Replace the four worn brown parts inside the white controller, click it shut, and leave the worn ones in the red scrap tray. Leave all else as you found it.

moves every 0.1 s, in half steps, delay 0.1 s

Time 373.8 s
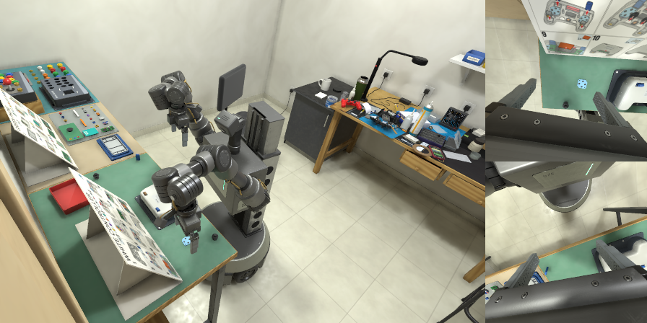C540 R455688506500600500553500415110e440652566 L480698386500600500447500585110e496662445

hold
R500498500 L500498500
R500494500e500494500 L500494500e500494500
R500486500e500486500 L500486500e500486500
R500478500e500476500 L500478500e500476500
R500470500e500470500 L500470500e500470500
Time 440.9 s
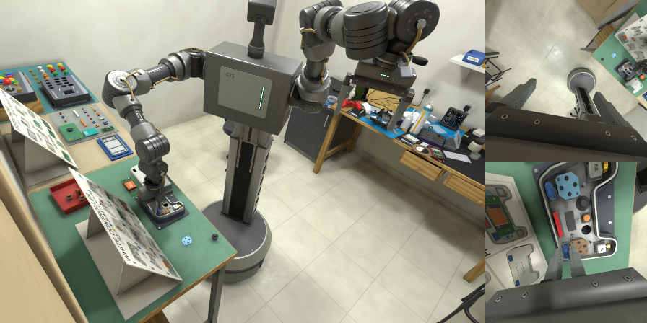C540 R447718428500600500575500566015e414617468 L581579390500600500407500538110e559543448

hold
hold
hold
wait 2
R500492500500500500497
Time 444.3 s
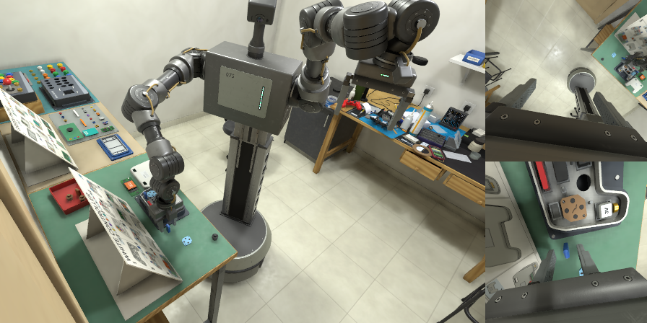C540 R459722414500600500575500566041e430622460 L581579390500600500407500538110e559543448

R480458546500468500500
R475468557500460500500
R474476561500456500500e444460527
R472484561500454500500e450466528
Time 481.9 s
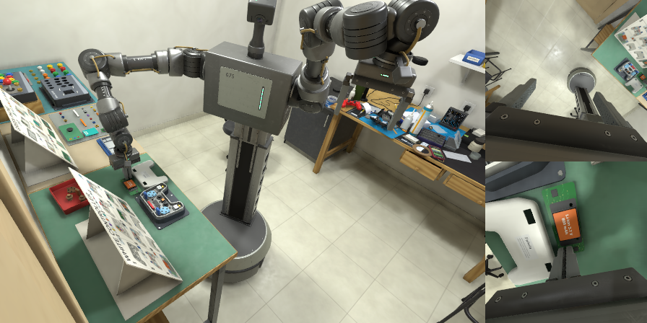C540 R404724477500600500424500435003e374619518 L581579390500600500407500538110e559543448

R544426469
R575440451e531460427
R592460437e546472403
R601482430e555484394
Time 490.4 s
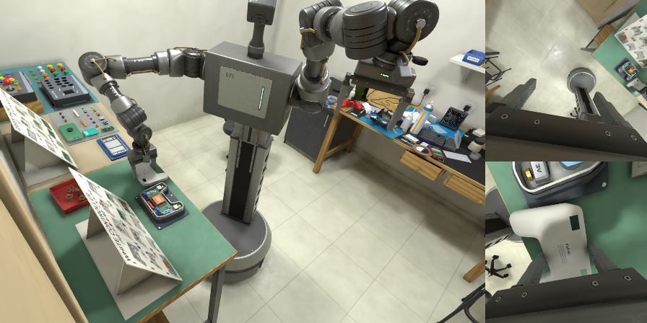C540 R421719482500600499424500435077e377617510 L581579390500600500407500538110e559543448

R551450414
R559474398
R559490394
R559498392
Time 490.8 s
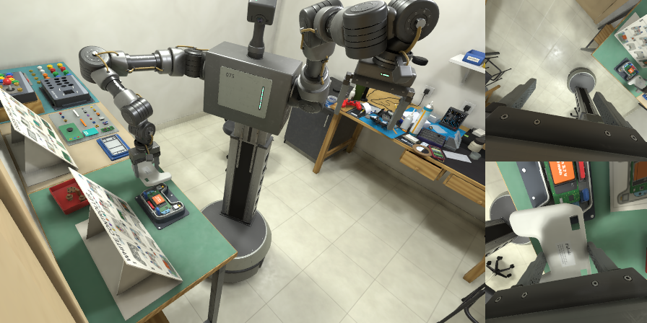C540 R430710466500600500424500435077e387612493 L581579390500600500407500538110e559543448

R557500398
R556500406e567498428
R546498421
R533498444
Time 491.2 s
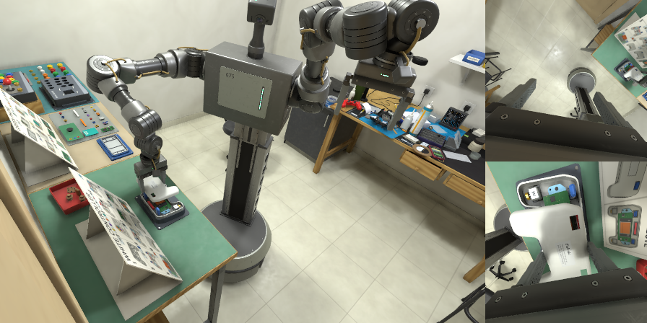C540 R440710447500600500424500435077e400612479 L581579390500600500407500538110e559543448

R516498468
R505500489
hold
R500500502
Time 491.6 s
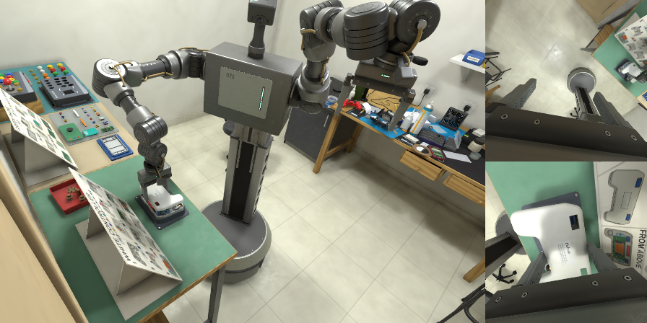C540 R444710441500600500424500435077e403612476 L581579390500600500407500538110e559543448

R500500500500498500500
hold
hold
hold
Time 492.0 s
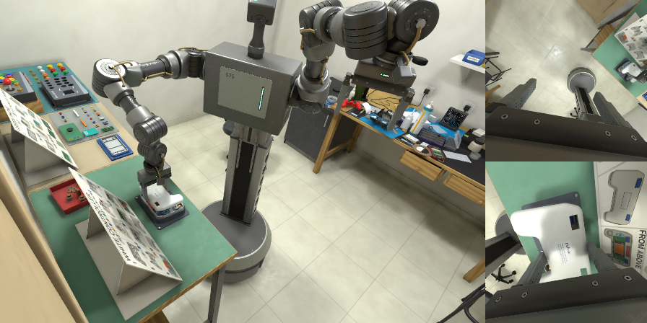C540 R444710441500600500425500434077e403612476 L581579390500600500407500538110e559543448

hold
R500512502
R500524502
R500534502
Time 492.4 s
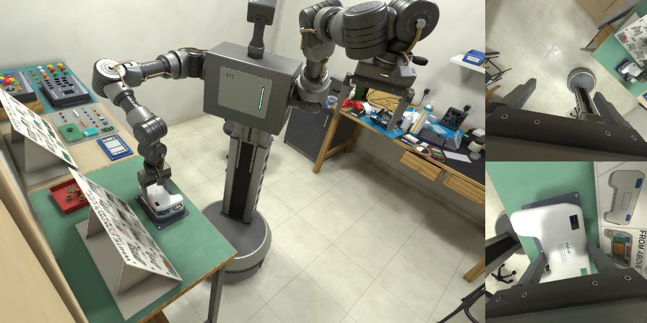C540 R444711441500600500425500434077e403614476 L581579390500600500407500538110e559543448

R500530500
R500526500
R502522500
hold
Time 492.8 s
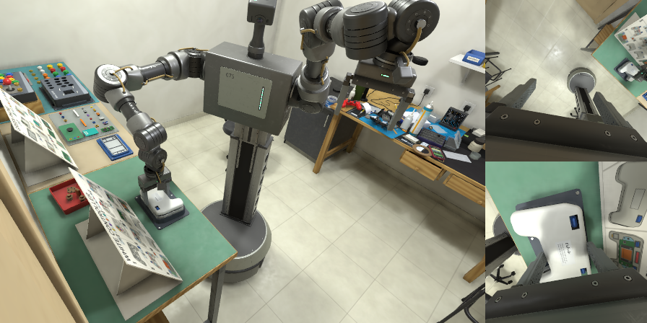C540 R444717441500600500425500434077e404618475 L581579390500600500407500538110e559543448

R500504500
hold
hold
R500510500
R500518500
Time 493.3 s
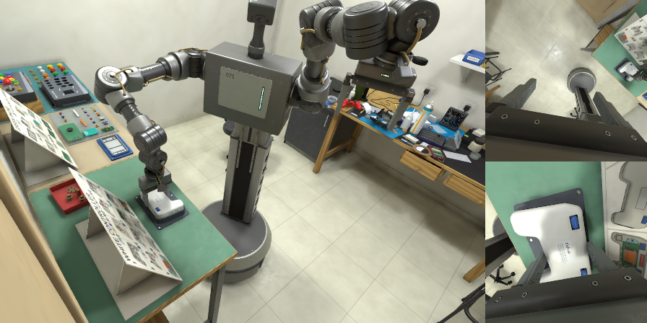C540 R444718441500600500425500434077e404618475 L581579390500600500407500538110e559543448

R500526500
R500532502
R500534502
hold
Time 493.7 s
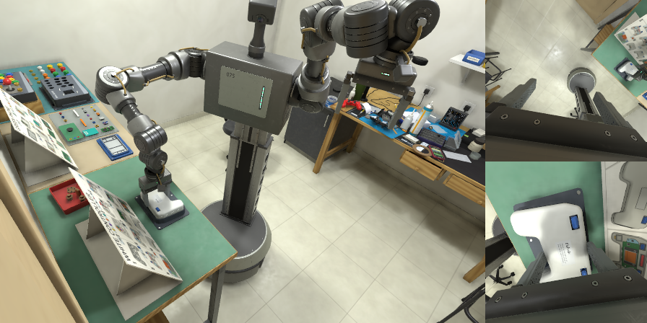C540 R444719441499600499425499434077e404619475 L581578391500600500407500538110e559543448

R500532502502500498500
hold
hold
R500522502
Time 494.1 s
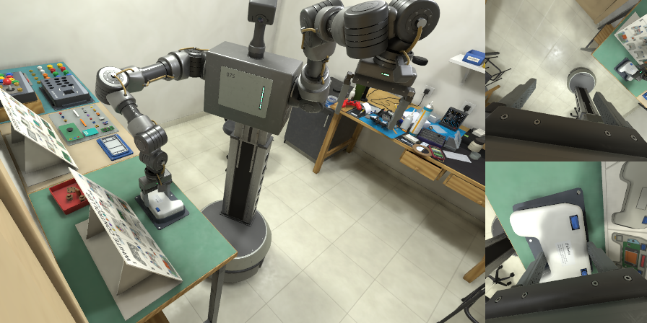C540 R444719441500600499425499434077e404619475 L581578391500600500407500538110e559543448

R500514502
R500506502
R500498500
R500496500
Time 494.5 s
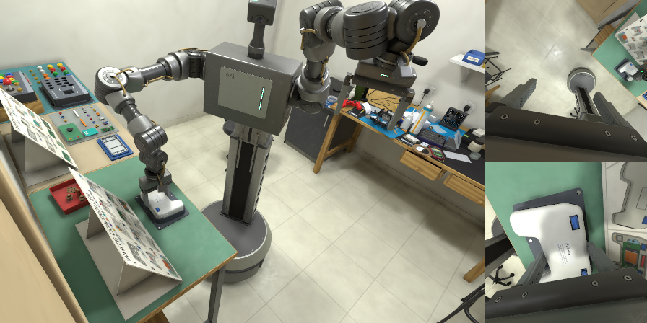C540 R444719441500600499425499434077e404619475 L581579390500600500407500538110e559543448

hold
hold
R500496500502500498510
hold
hold
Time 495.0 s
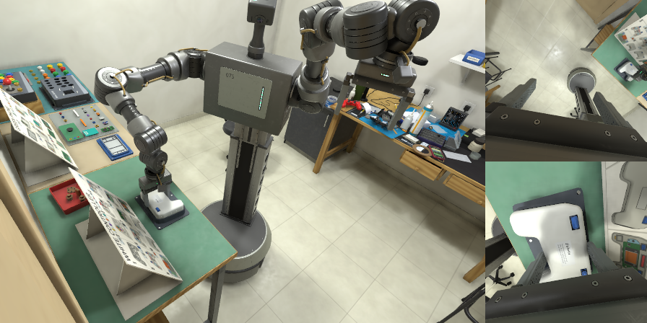C540 R444719441500600500425500434086e404618475 L581579390500600500407500538110e559543448

R500500502
hold
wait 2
R500484500
R500464500
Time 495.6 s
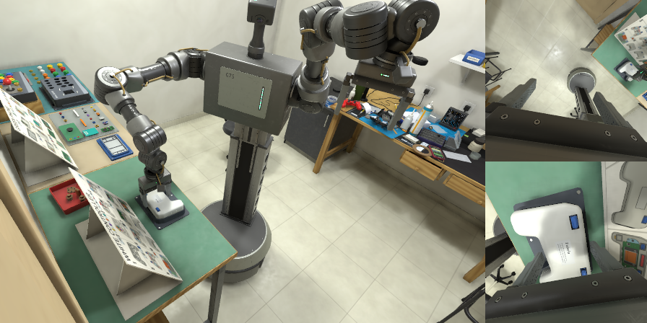C540 R444718441500600500425501434087e404618476 L581579390500600500407500538110e559543448

R500432500
R502412500e495434509
R500418502e497436510
R500440500
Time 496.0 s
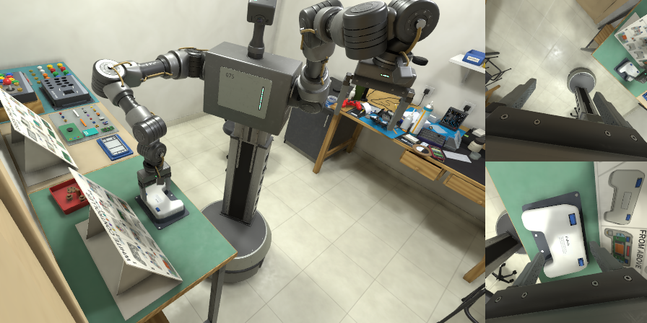C540 R444703441501600500425500434087e403607477 L581579390500600500407500538110e559543448

R500470502
hold
hold
hold
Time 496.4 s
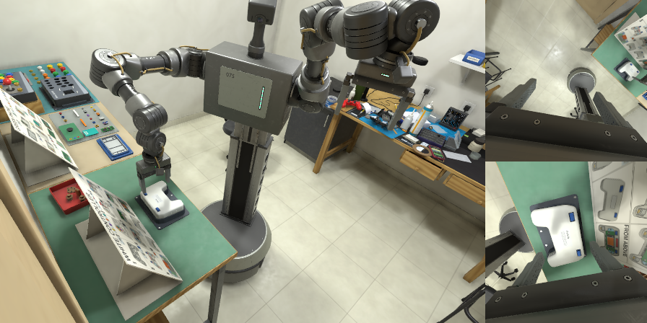C540 R444700441500600500425501434087e402605478 L581579390500600500407500538110e559543448

hold
R500500500
hold
hold
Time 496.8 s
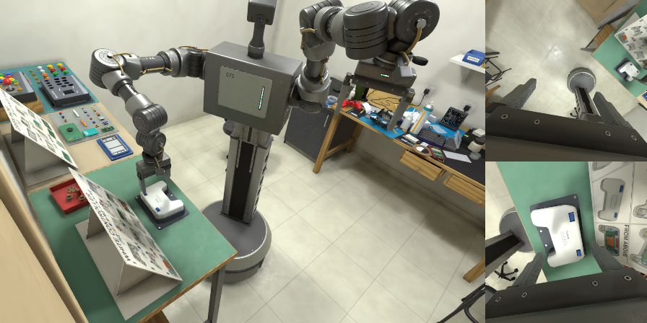C540 R444700441500600500425501434087e402605478 L581579390500600500407500538110e559543448

hold
hold
hold
hold
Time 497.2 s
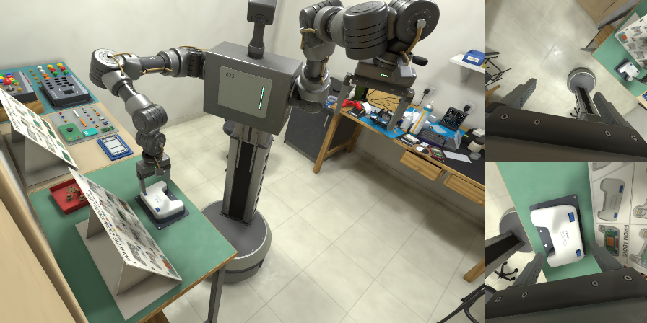C540 R444700441500600500425501434087e402605478 L581579390500600500407500538110e559543448

hold
hold
hold
hold
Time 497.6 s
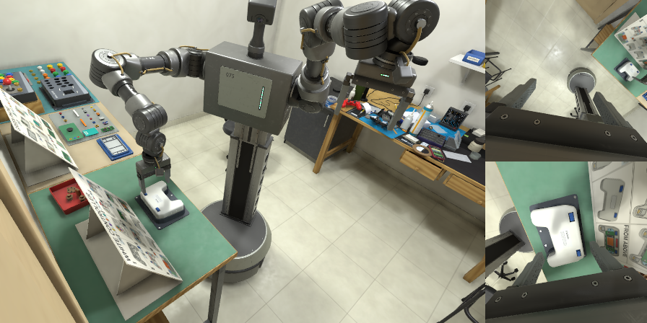C540 R444700441500600500425501434087e402605478 L581579390500600500407500538110e559543448

done
